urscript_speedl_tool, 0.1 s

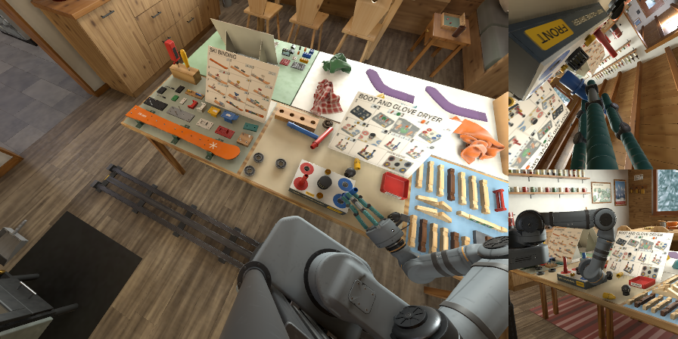R 386 687 212, -52 7 85, -86 0 -52, 31. Base. Camera 826, 0 90 44, 100 0 0

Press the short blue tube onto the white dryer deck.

speedl(in_tool([0.004, 0.001, -0.006, -0.02, -0.01, 0.09]), a=5)
rq_move(223)
set_base([0.000, 0.000, 0.00])
